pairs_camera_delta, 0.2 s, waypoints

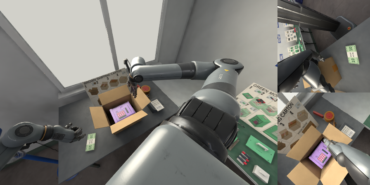R -106 -1 601, -74 62 25, 46 20 87, 28, tips 59 103 74, 33 142 97, 6 153 101, -22 144 97. L -361 217 543, 2 -5 100, -84 -54 -1, 59, tips 16 5 124, 28 -97 125, 6 -44 75, -13 -40 67. Base. Head -45 48. Camera 798, 0 -67 -74

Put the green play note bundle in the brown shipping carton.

R: position x=+0 y=+0 z=+0 grip=-1 thumb thumb_x=+0 thumb_y=+0 thumb_z=+0 index index_x=+0 index_y=+0 index_z=+0 middle middle_x=+0 middle_y=+0 middle_z=+0 ring ring_x=+0 ring_y=+0 ring_z=+0 | L: position x=-5 y=+14 z=+10 rotation rx=-2.8 ry=-2.0 rz=-9.0 thumb thumb_x=+0 thumb_y=+0 thumb_z=+0 index index_x=+0 index_y=-1 index_z=+0 middle middle_x=+0 middle_y=+0 middle_z=-1 ring ring_x=+0 ring_y=+0 ring_z=-1 | base forward=+0 left=+0 turn_left=+0.0
